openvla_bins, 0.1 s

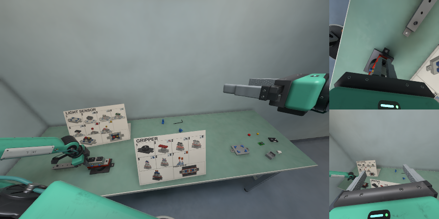R 201 -62 281, -51 -27 82, 86 -24 46, 110. L -487 337 692, 0 76 64, -43 -58 69, 13. Base. Head 15 40. Camera 1638, 0 -77 -64

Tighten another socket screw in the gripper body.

128 128 128 128 128 128 255 128 128 128 128 163 157 1 128 128 128 128 128
